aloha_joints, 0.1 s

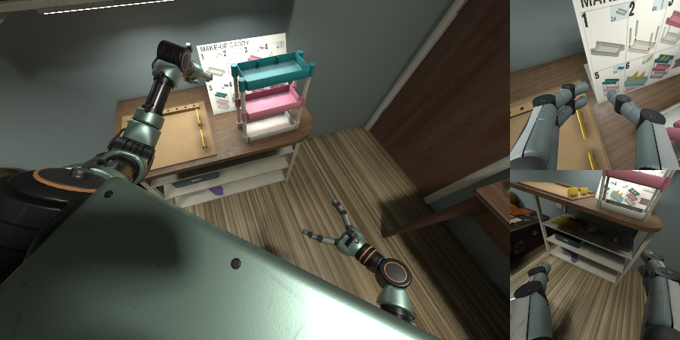R joints -24 12 108 81 -57 -9, 386 -99 36, 46 82 -35, 89 -40 23, 126, tips 0 -75 146, 12 74 147, -12 74 147. L joints 30 39 84 24 -73 104, 665 542 219, 64 27 -72, 34 -94 -4, 27, tips 0 27 146, 12 -17 147, -12 -18 147. Torso joints 711. Base. Camera 114 30 677, 47 22 -86, 43 -90 0
[0.518, 0.679, 1.464, 0.413, -1.273, 1.813, 0.22, 0.000, 0.027, 0.146, 0.012, -0.017, 0.147, -0.012, -0.018, 0.147, -0.424, 0.216, 1.888, 1.420, -0.993, -0.152, 1.00, 0.000, -0.075, 0.146, 0.012, 0.074, 0.147, -0.012, 0.074, 0.147, 0.711, 0.000, 0.000, 0.000]

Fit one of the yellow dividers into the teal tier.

[0.434, 0.642, 1.451, 0.258, -1.228, 1.989, 0.14, 0.000, 0.019, 0.143, 0.012, -0.011, 0.144, -0.012, -0.011, 0.144, -0.424, 0.216, 1.887, 1.420, -0.993, -0.152, 1.00, 0.000, -0.075, 0.146, 0.012, 0.074, 0.147, -0.012, 0.074, 0.147, 0.711, 0.000, 0.000, 0.000]
